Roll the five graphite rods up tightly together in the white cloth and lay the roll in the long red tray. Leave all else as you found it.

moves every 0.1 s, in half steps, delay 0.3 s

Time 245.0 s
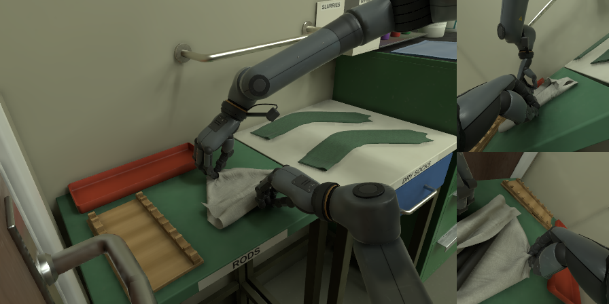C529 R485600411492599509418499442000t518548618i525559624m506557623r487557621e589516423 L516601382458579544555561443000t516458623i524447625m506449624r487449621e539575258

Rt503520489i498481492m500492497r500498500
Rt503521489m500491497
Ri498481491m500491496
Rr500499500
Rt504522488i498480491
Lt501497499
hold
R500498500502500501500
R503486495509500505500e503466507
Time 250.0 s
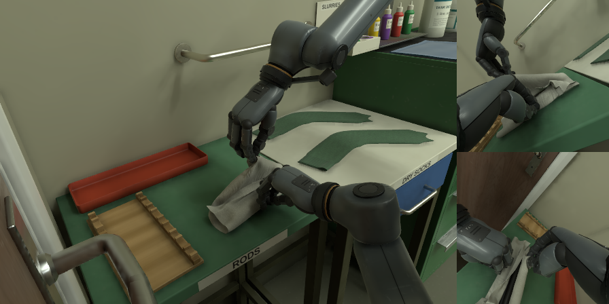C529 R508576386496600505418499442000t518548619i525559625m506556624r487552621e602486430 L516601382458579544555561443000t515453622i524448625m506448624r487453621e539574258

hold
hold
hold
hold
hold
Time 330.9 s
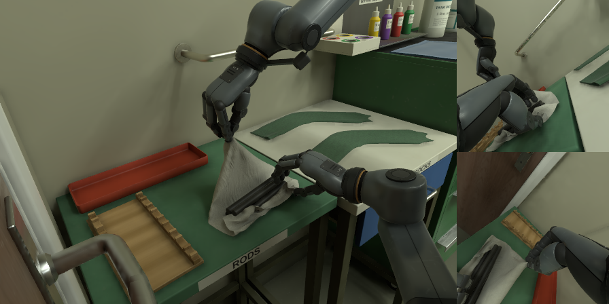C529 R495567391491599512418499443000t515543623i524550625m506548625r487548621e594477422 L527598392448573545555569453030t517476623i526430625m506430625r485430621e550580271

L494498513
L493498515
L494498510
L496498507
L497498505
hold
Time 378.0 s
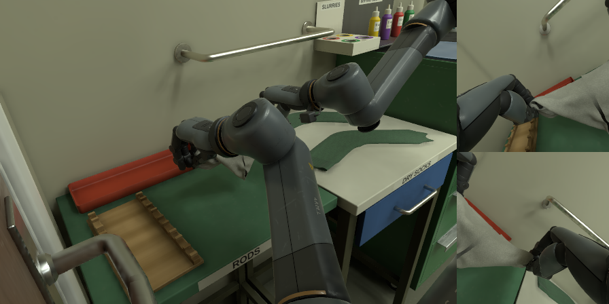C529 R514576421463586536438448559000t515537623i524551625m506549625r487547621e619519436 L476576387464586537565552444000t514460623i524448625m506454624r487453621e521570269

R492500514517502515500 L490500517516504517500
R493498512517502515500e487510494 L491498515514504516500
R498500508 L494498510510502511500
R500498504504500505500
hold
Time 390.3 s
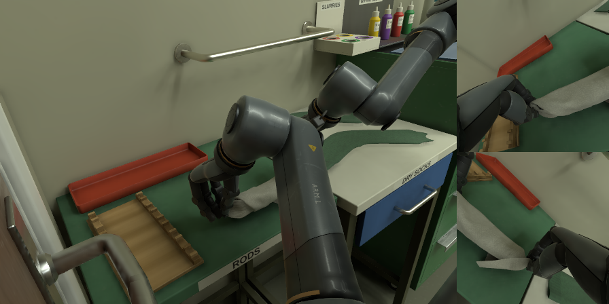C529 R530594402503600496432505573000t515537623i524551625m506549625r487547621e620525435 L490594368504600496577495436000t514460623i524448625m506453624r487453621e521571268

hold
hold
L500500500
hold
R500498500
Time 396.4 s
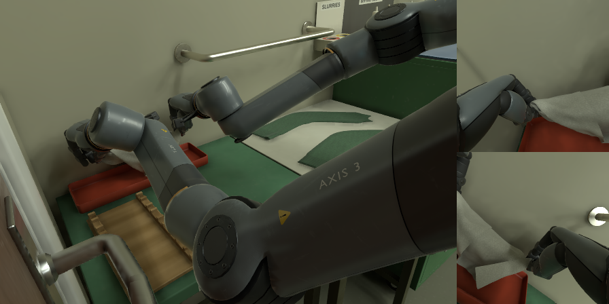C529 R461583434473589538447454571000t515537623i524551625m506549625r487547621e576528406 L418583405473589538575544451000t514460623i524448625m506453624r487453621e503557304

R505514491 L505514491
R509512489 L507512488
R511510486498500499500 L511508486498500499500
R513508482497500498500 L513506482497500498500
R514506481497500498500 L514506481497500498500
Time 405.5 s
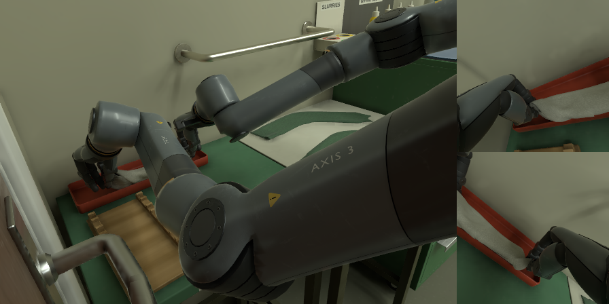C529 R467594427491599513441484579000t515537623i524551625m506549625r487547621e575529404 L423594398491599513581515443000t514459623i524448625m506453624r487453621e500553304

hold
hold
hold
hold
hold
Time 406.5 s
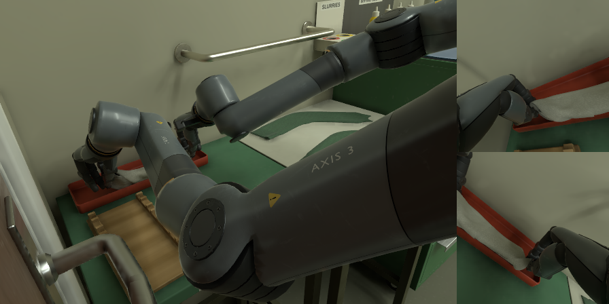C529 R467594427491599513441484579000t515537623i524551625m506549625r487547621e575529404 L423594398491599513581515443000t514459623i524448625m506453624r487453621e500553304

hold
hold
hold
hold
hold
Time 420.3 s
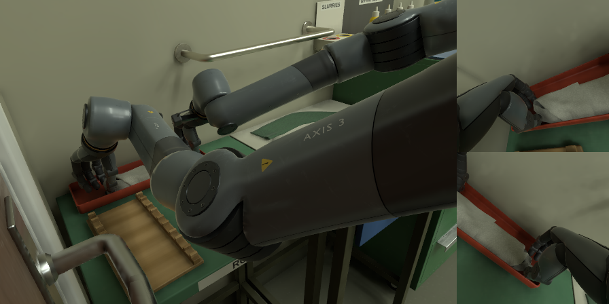C529 R467596428497600503440496580023t517525624i525565625m506565625r486565621e572529400 L422596398498600503582504442023t517473623i525434625m506434624r486434621e499548312

R504468498505500503500 L502470497505500503500
L501486498
L500498500
hold
hold
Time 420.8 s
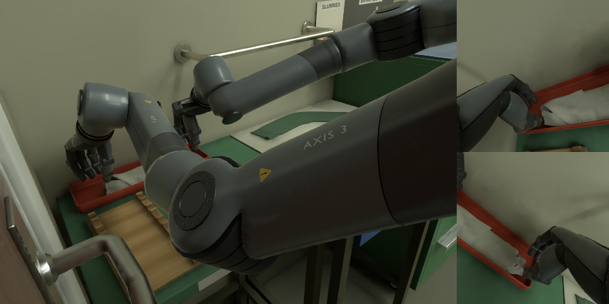C529 R468588429495600507440491580024t517526624i525567625m506567625r486567621e576526407 L422588397495600507582508443024t517473623i525433625m506433624r486432621e497548308

hold
R521476478508494502500t500497500i500503500m500503500r500503500e529500537 L530474481509488505500t500504500i500496500m500496500r500497500
R542452455516486508500t500498500i500502500m500502500r500502500e559500569 L558450463518478509500t500503500i500497500m500497500r500498500
R559446449514484508500t500493500i501507500m500507500r499507500e567496571 L576444448515476507500t500508500i501493500m500492500r499493500e521546416
R565456451507484504500t500489500i501511500m500511500r499511500e561492558 L582450447505480503500t500512500i501489500m500489500r499489500e520532433
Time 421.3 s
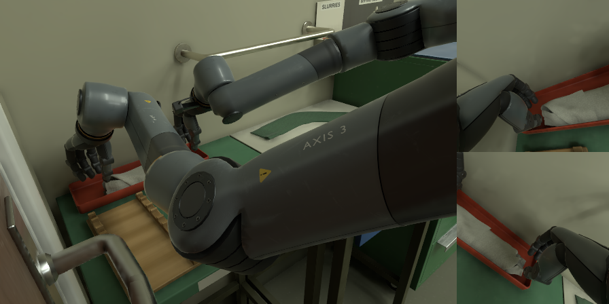C529 R469587427494599509439490578025t517526624i525567625m506568625r486568621e578526409 L424587396494599509583510445025t517474623i525432625m506432624r486432621e498551305

R568470457500486500500t500487500i501513500m500513500r499512500e559492550 L583462445500484500500t500513500i501488500m500488500r499488500
R572476462499488497500t500491500r499508500e559488545 L586472444498486496500
R583480468498490496500 L589478439495490492500
R590482471496490495500 L587482438492492490500
R599486476495490492500 L559490457
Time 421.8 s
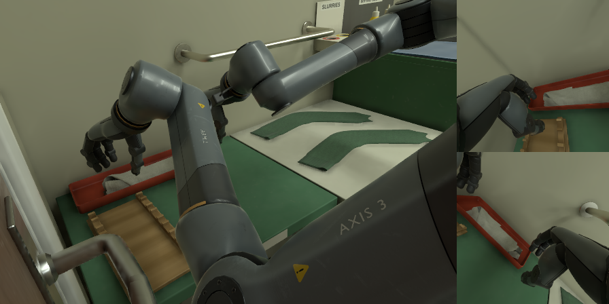C529 R486576415488598514429482568053t517512624i527582625m506582625r484582621e595524425 L445575383489598514591516461054t517488623i527418625m506418625r484418621e504561286

R598492482494492491500 L524496484
R565498490e547486519
R524500496498498496500e516488508 L499502502
Re500498500
hold
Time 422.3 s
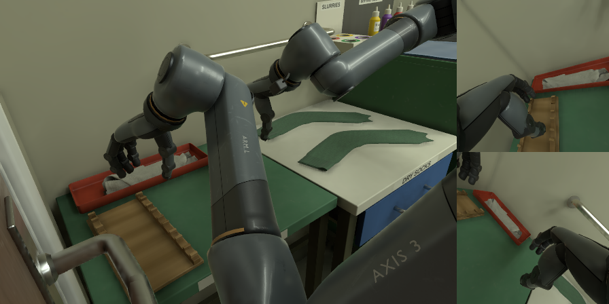C529 R508573409491599510424487564056t517511624i527583625m506583625r484583621e610523433 L458573374492599511593511464056t517490623i527417625m506417625r484417621e508564280

hold
hold
hold
hold
R500500500
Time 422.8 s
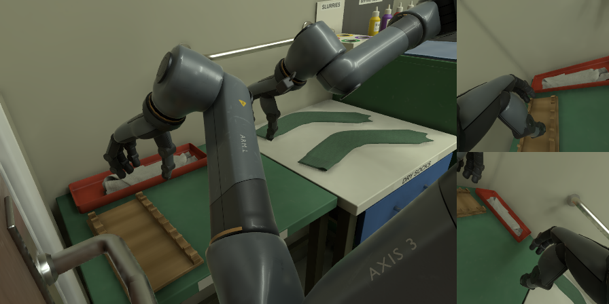C529 R509573409493599510423488563056t517511624i527583625m506583625r484583621e612522434 L457573374492599510593511464056t517490623i527417625m506417625r484417621e508564280

hold
hold
hold
hold
hold
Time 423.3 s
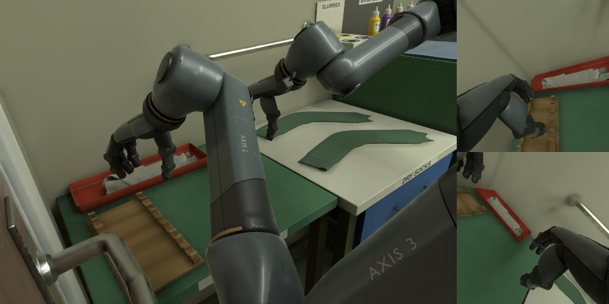C529 R509573409493599510423488563056t517511624i527583625m506583625r484583621e612522434 L457573374492599510593511464056t517490623i527417625m506417625r484417621e508564280

hold
hold
hold
hold
hold
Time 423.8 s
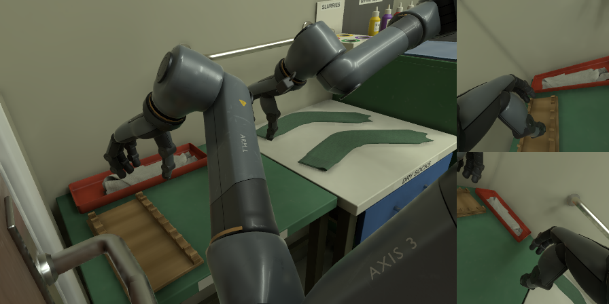C529 R509573409493599510423488563056t517511624i527583625m506583625r484583621e612522434 L457573374492599510593511464056t517490623i527417625m506417625r484417621e508564280

done
